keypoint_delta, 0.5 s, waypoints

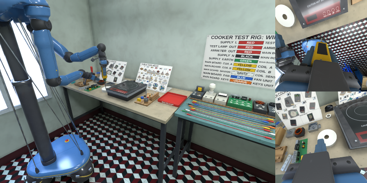R -430 450 1450, 44 51 74, 81 13 -57, 0. L -310 333 1251, -1 100 0, 42 1 -91, 46. Base. Camera 612, -1 38 92, 100 2 0

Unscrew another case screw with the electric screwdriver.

R502501501500500500500500500 L503500501493500510503500488 B558463499
